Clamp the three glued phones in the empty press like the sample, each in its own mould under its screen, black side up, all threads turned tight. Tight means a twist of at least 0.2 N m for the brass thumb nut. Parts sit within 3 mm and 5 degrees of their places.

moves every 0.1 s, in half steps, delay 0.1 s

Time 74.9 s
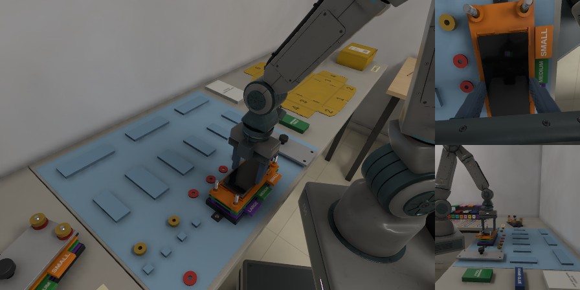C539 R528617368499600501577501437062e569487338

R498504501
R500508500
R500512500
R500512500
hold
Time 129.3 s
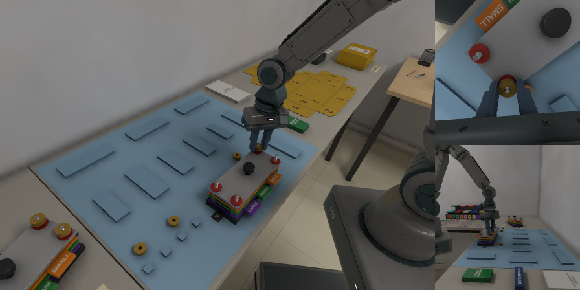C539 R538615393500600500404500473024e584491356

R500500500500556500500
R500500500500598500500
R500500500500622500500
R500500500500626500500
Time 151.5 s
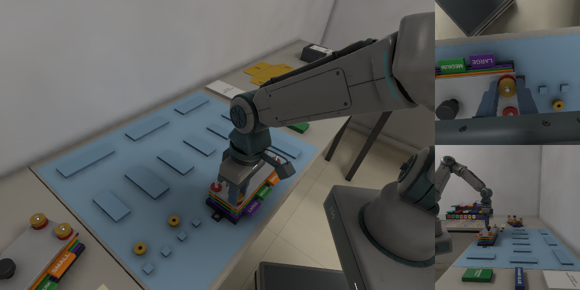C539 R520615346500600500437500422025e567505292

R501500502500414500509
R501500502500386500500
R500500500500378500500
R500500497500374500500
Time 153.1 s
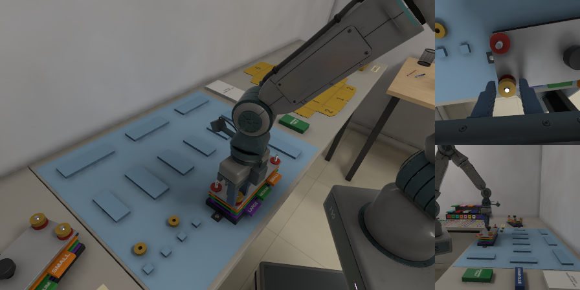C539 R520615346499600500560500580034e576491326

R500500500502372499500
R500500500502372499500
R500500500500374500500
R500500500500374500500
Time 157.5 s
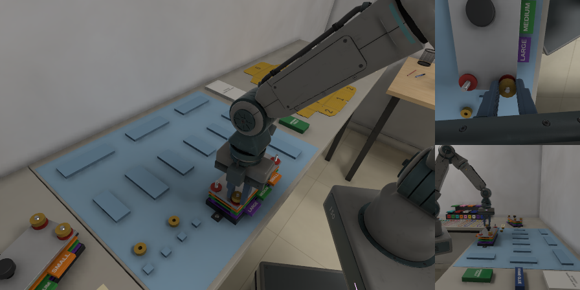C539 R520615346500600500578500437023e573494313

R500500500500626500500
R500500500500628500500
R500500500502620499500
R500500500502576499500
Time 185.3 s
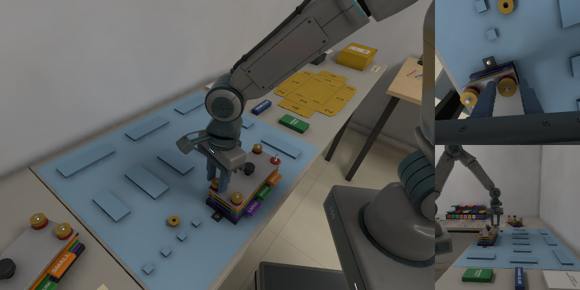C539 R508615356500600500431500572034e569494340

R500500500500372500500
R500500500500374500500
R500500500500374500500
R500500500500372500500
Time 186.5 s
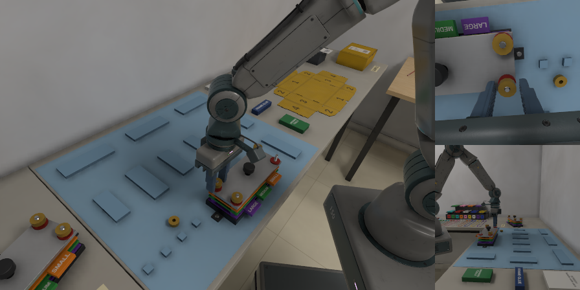C539 R508615356500600500437500422034e571495351

R500500500500516500500
R500500500500556500500
R500500500500598500500
R500500500500622500500
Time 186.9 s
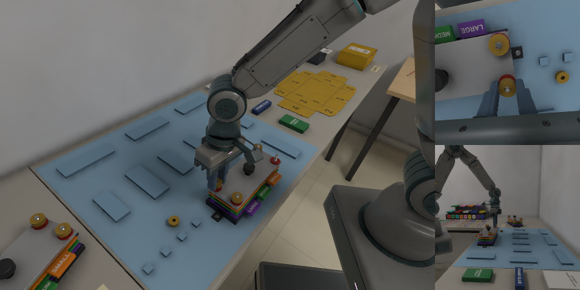C539 R508615356500600500425500434023e571495350

R500500500500626500500
R500500500500626500500
R500500500500628500500e493498467
R500500500500628500500
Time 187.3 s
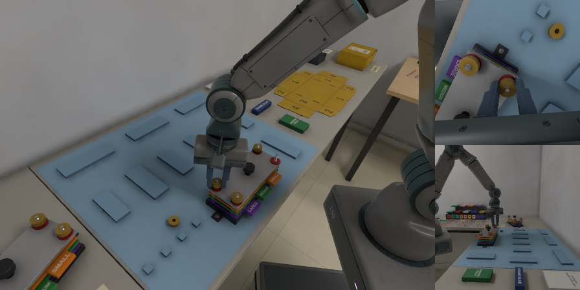C539 R508615356500600500401500515023e570494344

R500500500500626500500
R500500500500626500500
R500500500500628500500
R498500501500628500500
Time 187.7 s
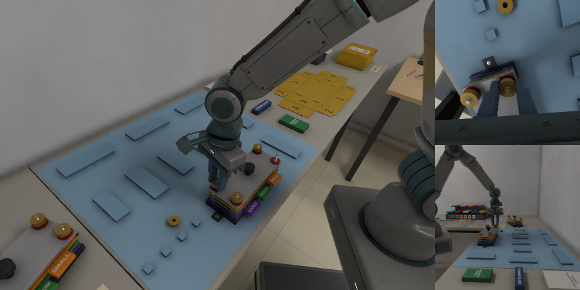C539 R508615356500600500460500592023e568494337

R498500501500626500500
R498500501500626500500
R498500501500628500500
R498500501500628500500
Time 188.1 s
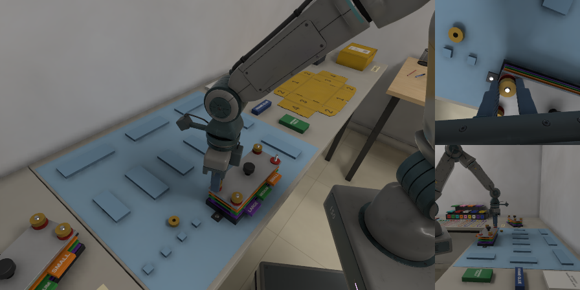C539 R508615356500600500536500593023e567495333

R500500503500628500500
R501500502500626500500
R501500502500626500500
R501500502500628500500e489512457
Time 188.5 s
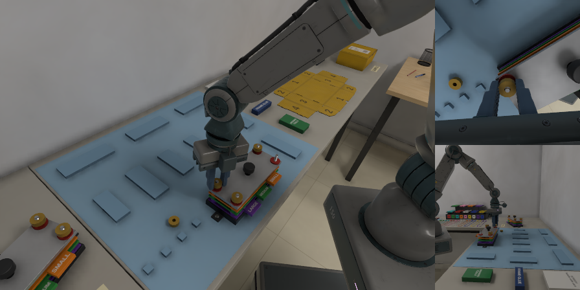C539 R508615356500600500596500530023e565496327

R501500502500628500500
R501500502502628499500
R501500502500626500500
R501500502500626500500
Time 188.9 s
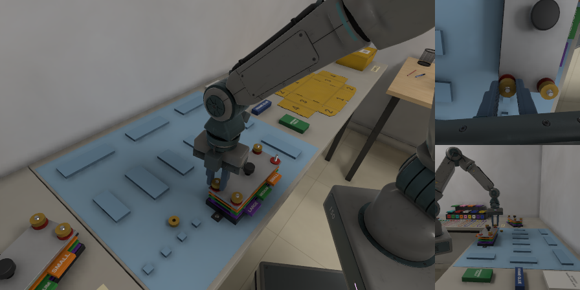C539 R508615356500600500582500443023e563498318

R501500502500626500500
R501500502502628499500
R501500502500628500500
R501500502500628500500
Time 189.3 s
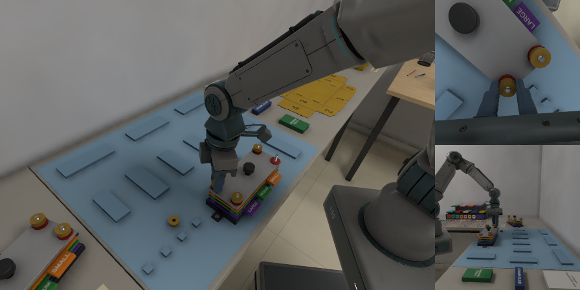C539 R508615356500600500507500400023e560502309

R501500502500618500500e476540441
R501500502500576500500
R501500502502530499500
hold
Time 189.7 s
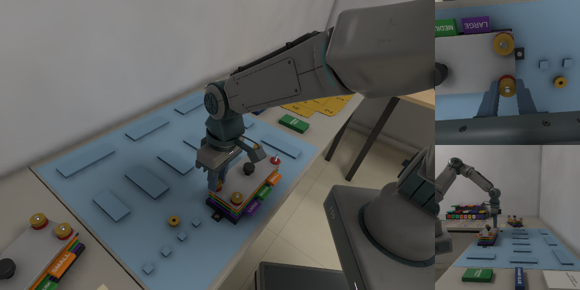C539 R508615355499600500436499423023e556509299

hold
R501500502502450499511
R501500502502402499500
R501500502500376500500
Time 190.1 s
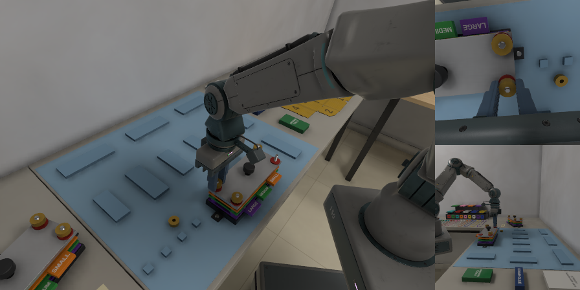C539 R508615356500600500443500418032e557508300

R500500500500374500500
R500498500500372500500
R500498500500372500500
R500500500500372500500
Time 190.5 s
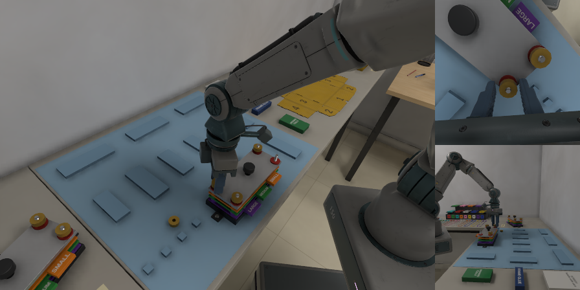C539 R508615356500600500538500408034e561500313

R500500500502374499500
R500500500502374499500
R500500500500374500500
R500500500500374500500e510490533
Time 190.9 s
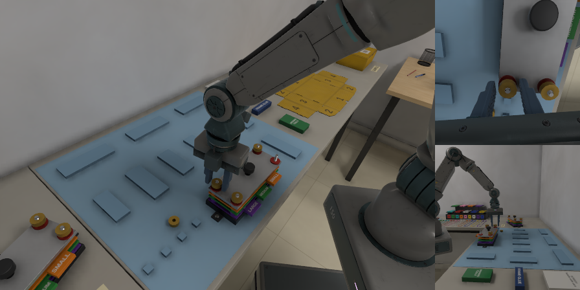C539 R508615356500600501592500462034e563498320

R500500500499372498500
R499498498499372498500
R500498500500374500500
R500500500500374500500
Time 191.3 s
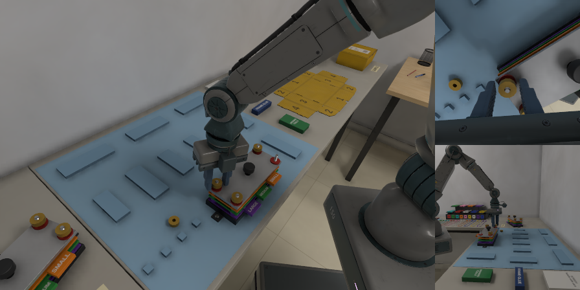C539 R508615356500600500581500558034e566495329

R500500500500374500500
R500500500500374500500
R500500500500374500500
R500500500500372500500
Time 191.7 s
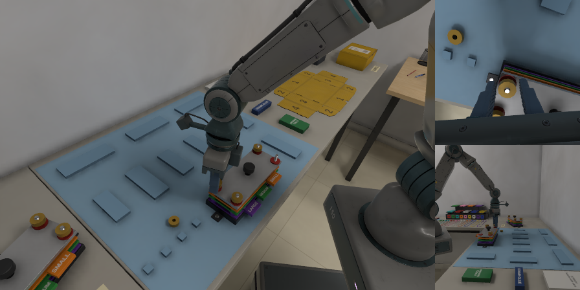C539 R508615356500600500517500599034e567495334

R500500500500372500500
R500500500500374500500
R500500500500374500500e506500519
R500500500500374500500
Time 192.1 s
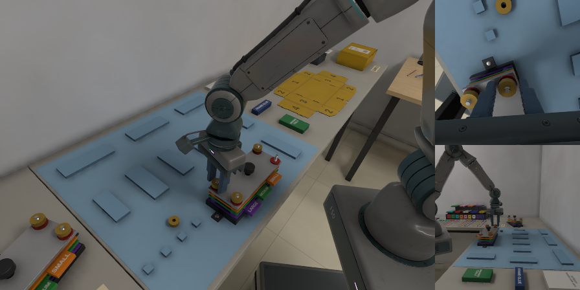C539 R508615356500600500426500567034e569494341

R500500497500372500500
R500498500500372500500
R500500500500372500500
R500500500500374500500
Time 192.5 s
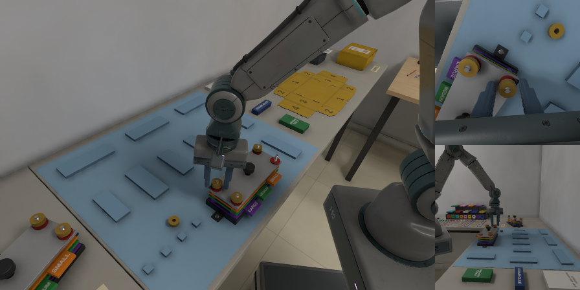C539 R508615356500600500400500494034e569494344

R500500500500382500500
R500500500500424500500
R500500500500468500500
hold
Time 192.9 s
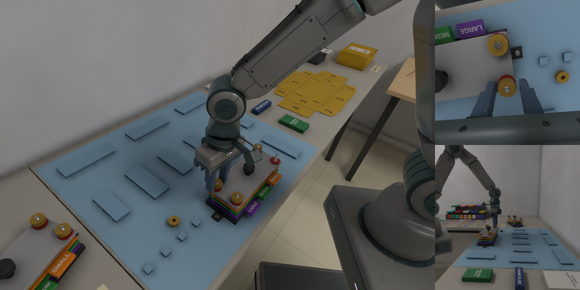C539 R508615356500600500432500426034e570495349

hold
R501500502500506500479
R500500500500516500500
R500500500500556500500
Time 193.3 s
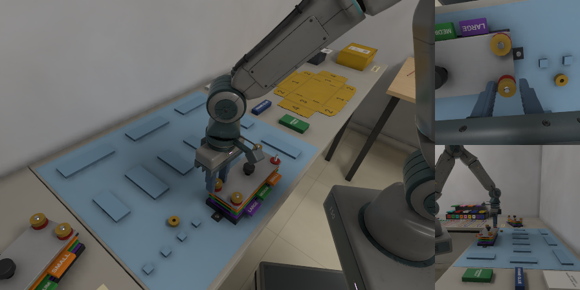C539 R508615356500600500434501425032e570495349

R500500500500598500500
R500500500500622500500
R500500500500626500500
R500500500500628500500
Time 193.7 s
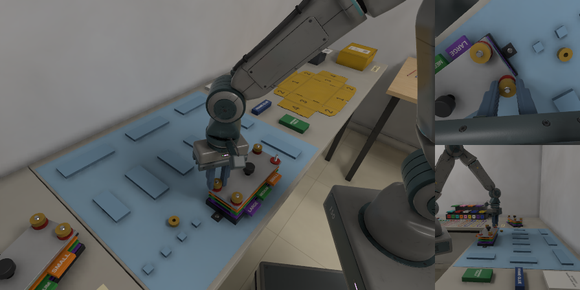C539 R508615356500600500404500474023e570495346

R500500500500628500500
R500500500500628500500
R500500500500626500500
R500500500500626500500e493500467
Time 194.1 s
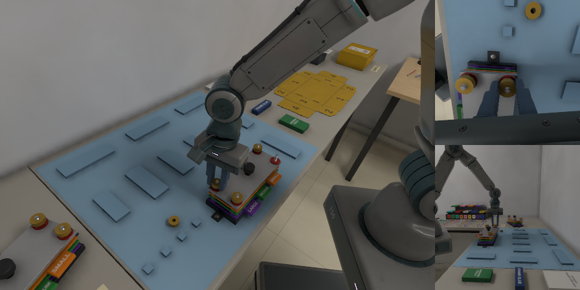C539 R508615356500600500420500559023e569494341

R500500500500626500500
R500500500500628500500
R500500500500628500500
R501500502500628500500
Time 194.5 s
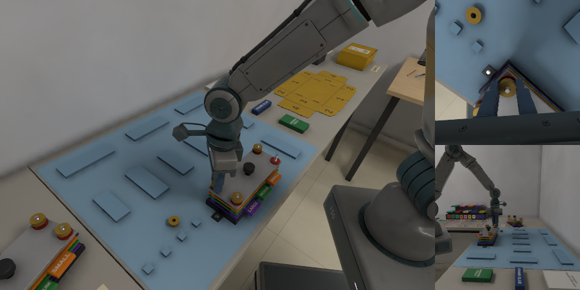C539 R508615356500600500496500600023e567495335

R501500502500626500500
R501500502500626500500
R501500502500628500500
R501500502500628500500
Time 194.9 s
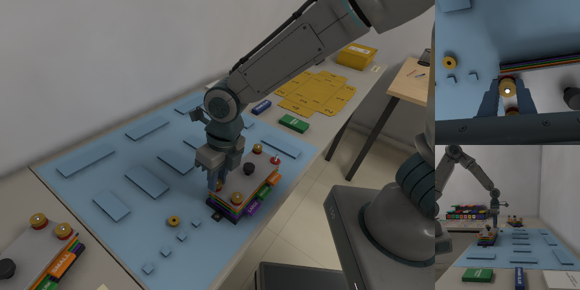C539 R508615356500600500575500566023e566495329

R501500502500626500500
R501500502500626500500
R501500502500628500500e487514454
R501500502500628500500
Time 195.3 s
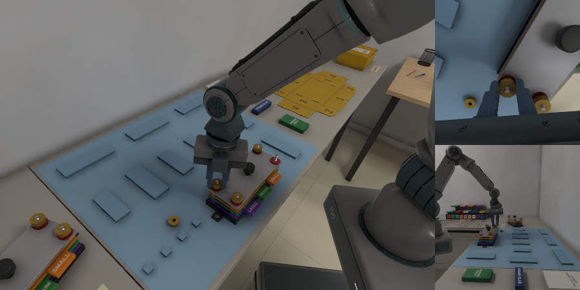C539 R508615356500600500598500482023e564497322

R501500502500626500500
R501500502500626500500
R501500502500628500500
R501500502500628500500
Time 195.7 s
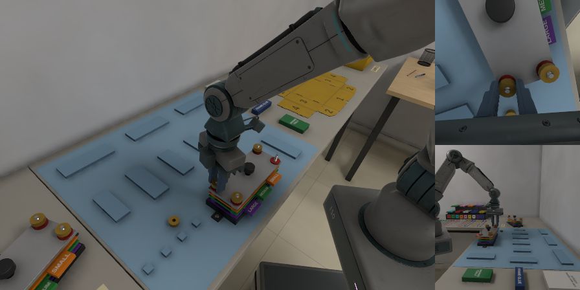C539 R508615356500600500547500412023e561501312

R501500502500626500500
R501500502500626500500
R501500502500620500500e476544441
R501500502500578500500
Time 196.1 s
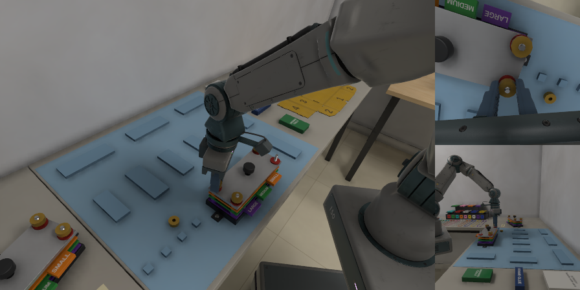C539 R508615355500600500451499413023e556509299

hold
hold
R501500502500500500500
R501500502500492500511
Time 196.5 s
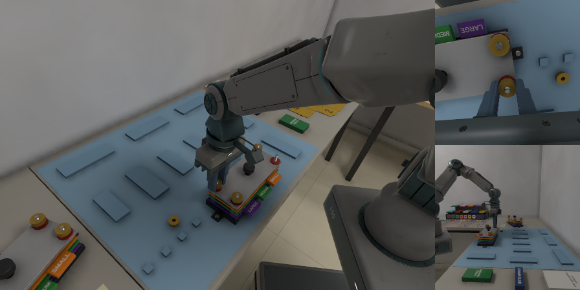C539 R508615355500600500432499427023e555511297

R501500502502450499500
R500500500502404499500
R500500500500378500500
R500500500500374500500
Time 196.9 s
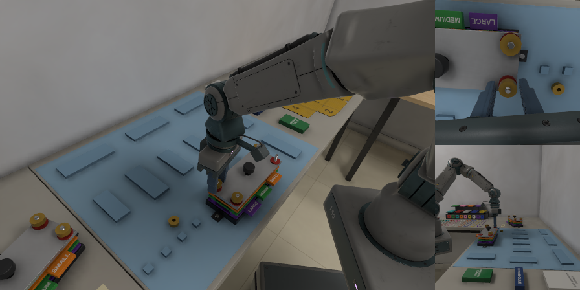C539 R508615356500600500459500409034e557508300

R500500500500374500500e516472547
R500500500500372500500
R500498500499372498500
R500498500500374500500
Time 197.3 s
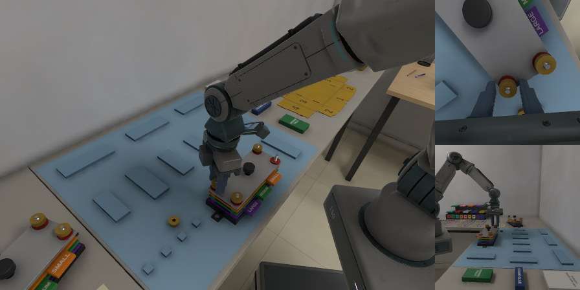C539 R508616356500600500545500411034e560501311

R500500500500374500500
R500500500500372500500
R500500500500372500500
R500500500500374500500
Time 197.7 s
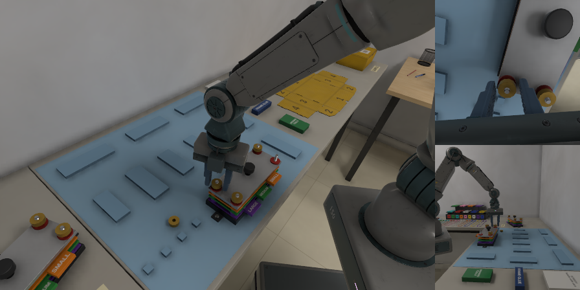C539 R508615356500600500600500492034e564497323

R500500500500374500500
R498498501500374500500
R500500500500374500500
R500500500502374499500e505496525
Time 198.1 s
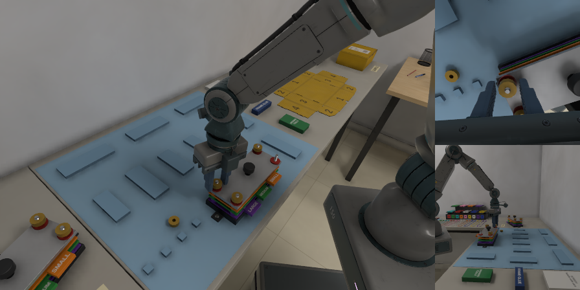C539 R508615356499600500577500564034e566496328

R500500500502372499500
R500500500500372500500
R500500500500374500500
R500500500500374500500
